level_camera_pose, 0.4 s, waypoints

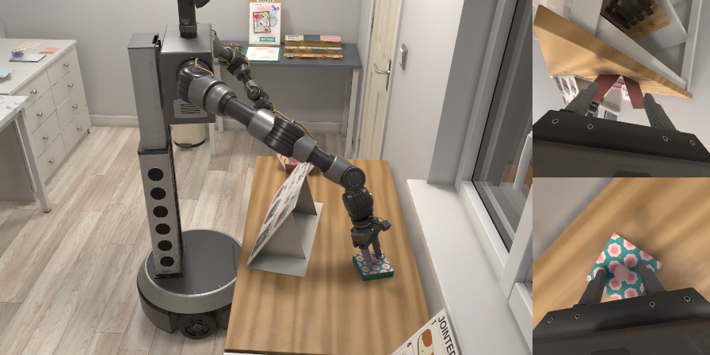R 345 1072 1235, 31 93 -21, -55 0 -83, 56. L 75 1063 1981, 41 50 -76, 88 0 48, 80. Camera 1855, 0 53 85, 100 0 0
R586768559531593479445500417056 L519766745541550424588500548080

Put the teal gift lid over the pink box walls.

R586768559531593480445500416019
